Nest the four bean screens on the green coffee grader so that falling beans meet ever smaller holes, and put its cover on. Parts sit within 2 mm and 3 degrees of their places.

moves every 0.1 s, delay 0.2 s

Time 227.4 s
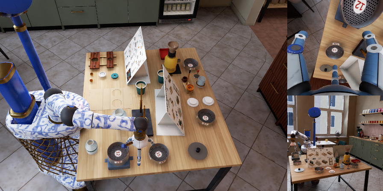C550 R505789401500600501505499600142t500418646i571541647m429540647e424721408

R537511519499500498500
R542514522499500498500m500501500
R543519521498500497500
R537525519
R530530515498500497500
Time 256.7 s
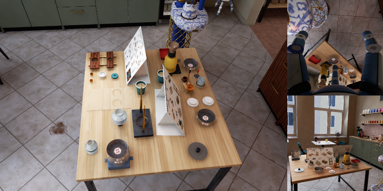C550 R674747709500600500542500409142t500418647i571541647m429541647e618674768

B500503497
B500506492
B500510485
B500514479
B500518473
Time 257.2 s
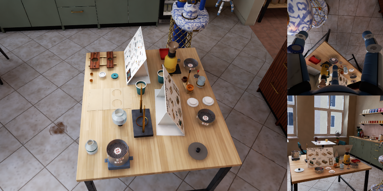C550 R674747708500600500540500408142t500418647i571541647m429541647e620674768

B501522467
B501526461
B501530455
B501533450
B502536446
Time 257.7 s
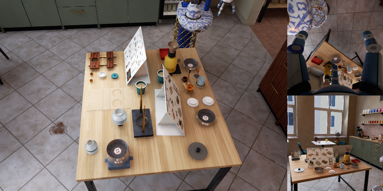C550 R676747702500600500528500404142t500418647i571541647m429541647e630674769

B502540442
B502543437
B503545433
B503547430
B503549427
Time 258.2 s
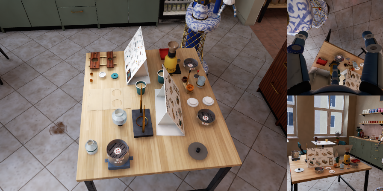C550 R677747692500600500507500400142t500418647i571541647m429541647e646674767

B503551424
B504552422
B504554420
B504555419
B504555418
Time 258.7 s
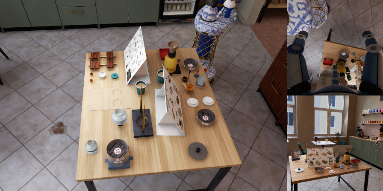C550 R674747678500600500479500402142t500418647i571541647m429541647e666674759

B504554418
B504554419
B504555420
B504554420
B504552421
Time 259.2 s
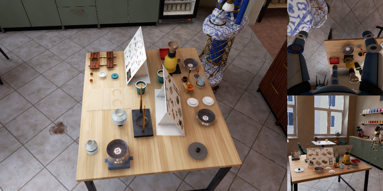C550 R668747666500600500451500413142t500418647i571541647m429541647e684674745

B504551424
B503549427
B503547430
B503545433
B503543437
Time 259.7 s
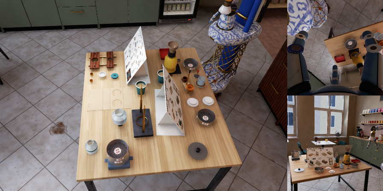C550 R659747656500600500429500430142t500418647i571541647m429541647e696674729

B502540441
B501536446
B501533451
B501530456
B501527461
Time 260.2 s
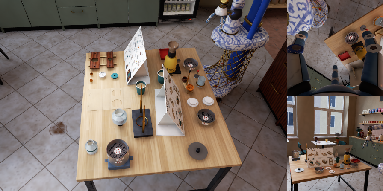C550 R650747651500600500416500446142t500418647i571541647m429541647e701674714

B501522466
B501518472
B500514479
B500511485
B500506491
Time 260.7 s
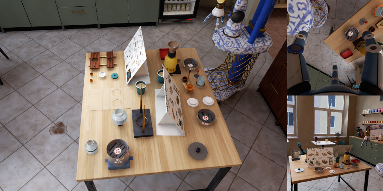C550 R645747649500600500410500456142t500418647i571541647m429541647e703674705

B500503496
B501504500
B501510501
B502516500
B502522500
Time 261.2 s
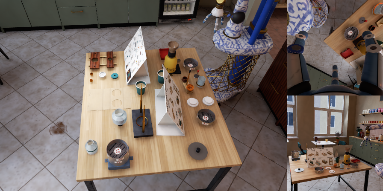C550 R644747647500600500409500458142t500418647i571541647m429541647e703674702

B503528501
B504534501
B505539500
B505544500
B505548500
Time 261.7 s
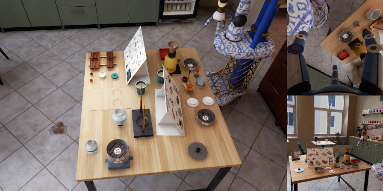C550 R644747631500600500409500457142t500418647i571541647m429541647e703674686

B505551500
B506553500
B506555501
B506556501
B506557500
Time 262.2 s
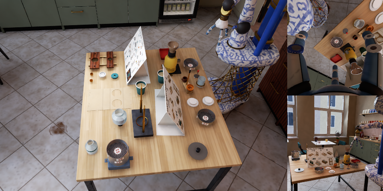C550 R644747604500600500410500457142t500418647i571541647m429541647e703674659

B506557500
B506556500
B506553501
B506551501
B505548500
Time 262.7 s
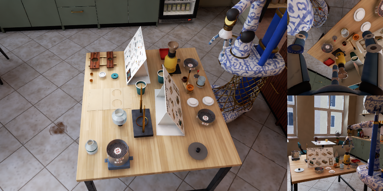C550 R644747574500600500410500457142t500418647i571541647m429541647e703674630

B505544500
B504539500
B504534500
B503529500
B503523500
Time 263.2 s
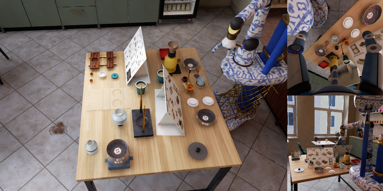C550 R644747551500600500410500457142t500418647i571541647m429541647e703674607

B502517500
B501510500
hold
hold
hold
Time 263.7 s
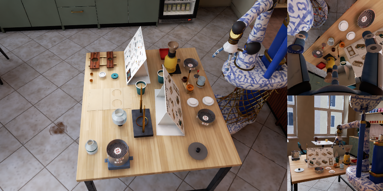C550 R644747544500600500410500457142t500418647i571541647m429541647e702674600

hold
hold
hold
R497506493500503500500
R494514484500507500500
R490523474500511500500
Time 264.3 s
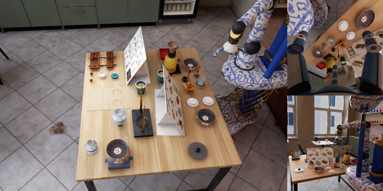C550 R643747544500600500409500458142t500418647i571541647m429541647e702674598

R487529468500514500500
R486533464500516500500
R485534462499517500500
R485535463499517501500
R485535463499517501500
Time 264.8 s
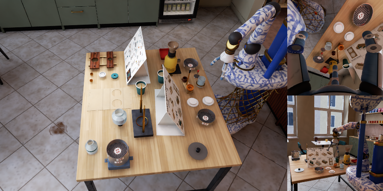C550 R638761529500600501402501480142t500418647i571541647m429541647e700678572

R485535462499517501500
R486535461499517500500
R485535462499517500500e488530458
R485535462498517501500e488533461
R486536463498517501500
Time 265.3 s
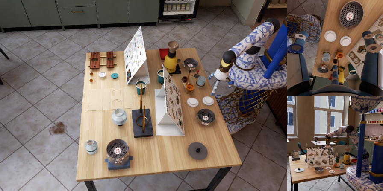C550 R630780509501600502401501511142t500418647i571541647m429541647e694692547

R486536464498517501500
R487538468499516500500
R490538473499515500500
R494533484499512501500
R498524493498509501500
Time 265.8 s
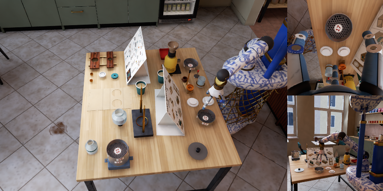C550 R622799491501600501408500540142t500418647i571541647m429541647e686711531

R500513498
hold
R500500500500500500500
hold
hold
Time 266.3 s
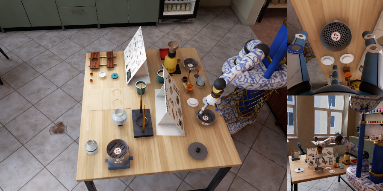C550 R621808488500600500413500550142t500418647i571541647m429541647e685715529

R499508500
R498518500
R498527500
R499531500
R500531500e498516492
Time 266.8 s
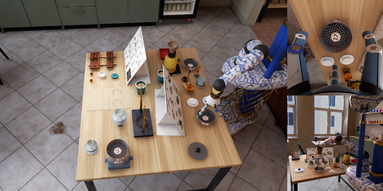C550 R621813488500600500413500550142t500418647i571541647m429541647e683718527

R500527500
R500521500
R500516501
R500508500
R500503500
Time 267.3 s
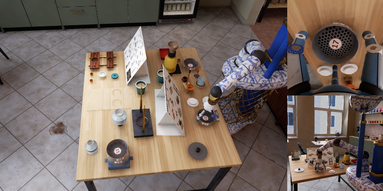C550 R621827488500600500413500550142t500418647i571541647m429541647e681725524

hold
Rt500503500i497499500m503499500
Rt500509500i493496500m507496500
Rt500512500i490494500m510495500
Rt500511500i491494499m509495499
Rt500508500i492495499m508495499
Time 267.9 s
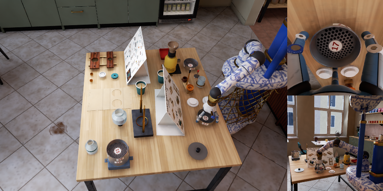C550 R621828488500600500413500550136t500424647i566538647m434538647e681725524

Rt500506500i501501500m503498500
Rt500498501i493496501m505497501
Rt500509503i478487502m520489502
Rt500521503i463478499m534480499
Rt500528501i461478497m538479497
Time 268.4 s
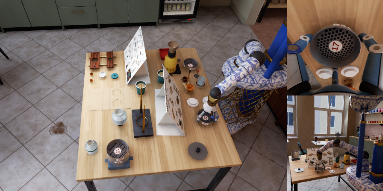C550 R621828488500600500413500550122t500431647i560535647m441534647e681725524

Ri462479497
hold
Rt500526501
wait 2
R500491500
R500480501t500525501i464478497m536480497
R500467503
R501458507
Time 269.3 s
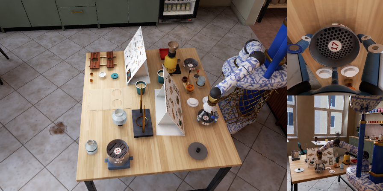C550 R621826488500600500413500550118t500432648i558533647m442533647e682723525

R502453515500503500500
R502453525500506500500
R502458535500508500500e514467519
R502464542500508500500e515469521
R503469547501509500500
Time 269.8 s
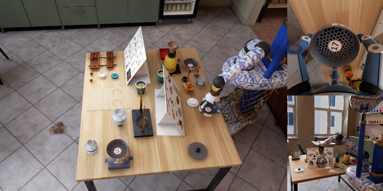C550 R621804496500600499416500554118t500432648i558533647m442533647e687707533

R503472550501509500500
R502474550501509499500
R502474550501509499500
R503474551501509500500
R503474551501509500500t500524501i465478497m535480497
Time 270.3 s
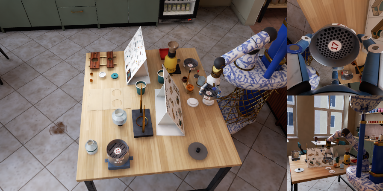C550 R622789520500600499426500567118t500432648i558533647m442533647e693691548

R503474551501509499500e509481529
R502474550501510499500e509483529
R503475550501510500500e509484533
R503475551501509500500e508484537
R503474551501509499500i465479498m534480498e508486540
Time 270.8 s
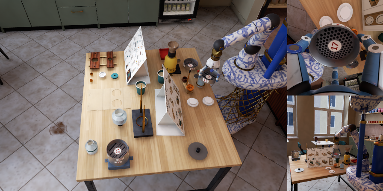C550 R624776546499600499438501578118t500431648i558532647m443532647e698681566

R502474549501509499500e507488544
R502478542501508500500e505490545
R503482536501507499500e498492563
R502484532501506499500
R501481539501507500500
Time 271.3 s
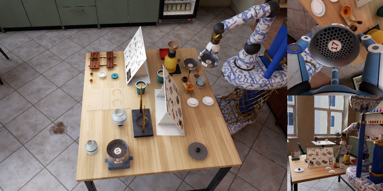C550 R625763570499600499450501587118t500431648i558533647m442532647e701674592

R502475546501508501500
R504474548500509500500e512507544
R503476546500509500500e512507533
R502480539501507500500e510505521
R502485528501505499500e507503511
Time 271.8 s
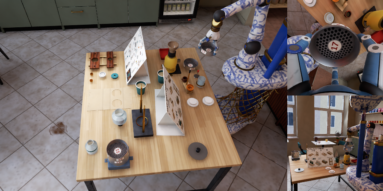C550 R627753592499600499463501593118t500431648i558532647m442532647e704677622

R501491515501503499500
Ri466478498m534479498
hold
hold
hold
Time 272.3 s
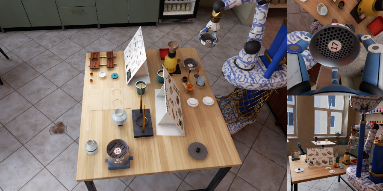C550 R627747602500600500469500595118t500431648i558532647m443532647e706678625

B500498500
B499494500
B498488500
B497482500
B496476501
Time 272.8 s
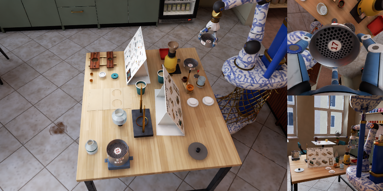C550 R627747604500600500469500595118t500431648i559532647m443532647e706678627

B495471501
R500499501 B495467500
B494463500
B493458501
B493454501
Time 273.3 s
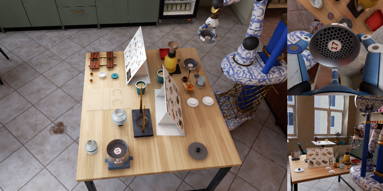C550 R628747618500600500469500595118t500431648i559532647m443532647e707678643

B493451501
Rm533478498 B492449500
B491447500
B491446501
B492446501
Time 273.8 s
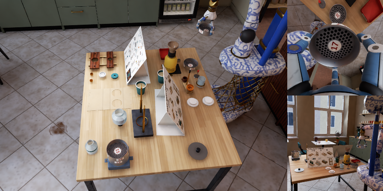C550 R630747644500600500468500595118t500431648i559532647m443532647e708678669

B492446501
B491447501
B491448501
B492450500
B493452500
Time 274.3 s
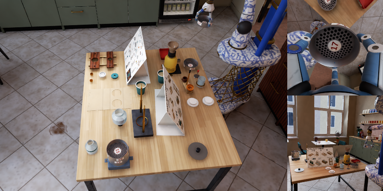C550 R631747672500600500468500595118t500431648i558532647m442531647e709678697

B493455501
B493459501
B494463501
Ri466477498 B495468500
B496472500
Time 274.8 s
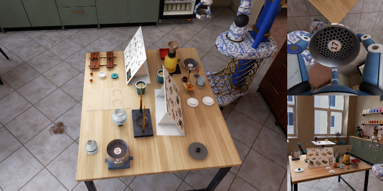C550 R632747696500600500468500595118t500431648i558532647m442531647e710678720

B496478500
B497483501
B498489500
hold
B500497503
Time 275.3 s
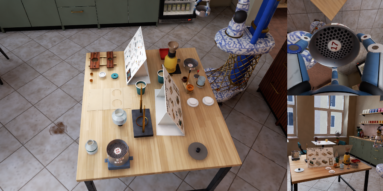C550 R633747708500600500468500595118t500430647i559531647m443531647e711678731

B500494509
B500489515
B501485522
B501480530
B501474537
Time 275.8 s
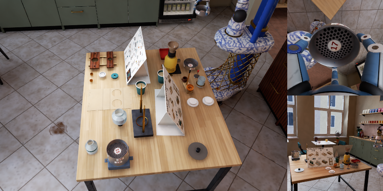C550 R633747709500600500465500594118t500430647i559531647m443531647e709678735

B501469544
B502465550
B502462556
B502458561
Rt500525502m532478498 B503454567
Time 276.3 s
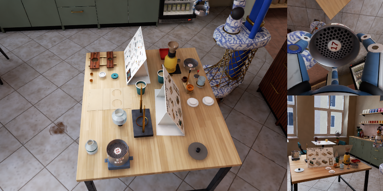C550 R630747709500600500451500587118t500430647i559531647m443531647e702678747

B503450571
B503448575
B504445579
B505443582
Rt500526501m534478497 B504441584
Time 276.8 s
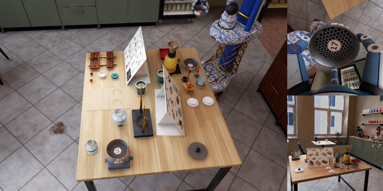C550 R627747708500600500430500572119t500430647i558531647m442530647e685678764

B504441585
B505440586
B505439587
Rt500525502i467477498m533479498 B505439587
B505440587
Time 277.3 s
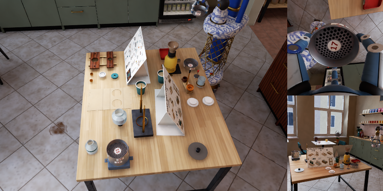C550 R623747707500600500412500547119t500429647i558531647m442530647e661678778

B505441585
B504443583
B504445580
B504447577
B503449573
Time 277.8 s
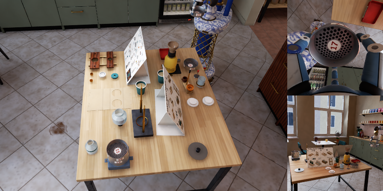C550 R619747704500600500402500517119t500429647i559530647m442530647e635678783

B503452569
B503455564
B502459559
B501463553
B501467547
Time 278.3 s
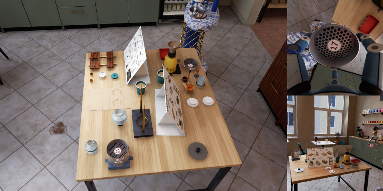C550 R617747701500600500400500492119t500429647i559530647m442530647e613678782

B501472540
Ri467477497m532478497 B501477534
B501481527
B500486520
B500491512
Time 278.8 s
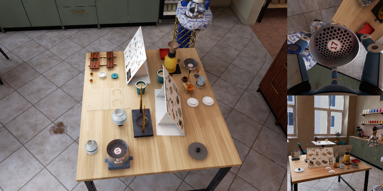C550 R617747699500600500403500477119t500429647i559530647m442530647e601678778

hold
hold
hold
hold
hold
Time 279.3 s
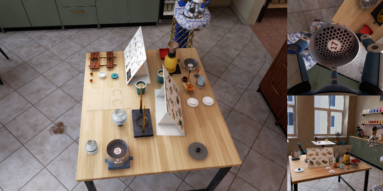C550 R617747698500600500403500474119t500429647i559530647m442530647e599678778

hold
hold
B500498500
B500496500
B500492500
B501489500
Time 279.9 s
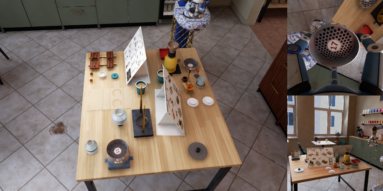C550 R616747698500600500403500474119t500429647i559530647m442530647e598678778

B501486500
B501483500
B501479500
B501476500
B501473501
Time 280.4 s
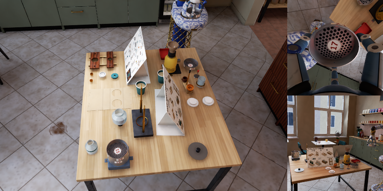C550 R608747697500600500403500474119t500429647i559530647m442530647e590678777

Ri468478498m531478498 B501471501
B502468500
B502465500
B502461500
B502459500
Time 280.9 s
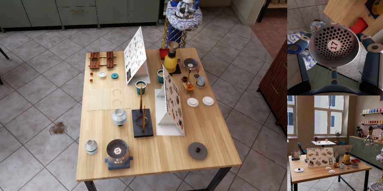C550 R592747696500600500404500474119t500429647i559530647m442530647e574678775

B502457500
B502455501
B502452501
B502450500
B503448500
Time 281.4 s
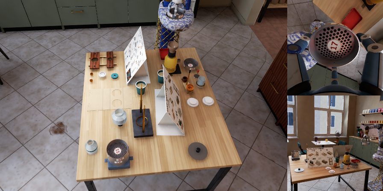C550 R569747694500600500404500474119t500429647i559530647m442530647e551678773

B503446500
B503444500
B502442500
B503441501
B503440501
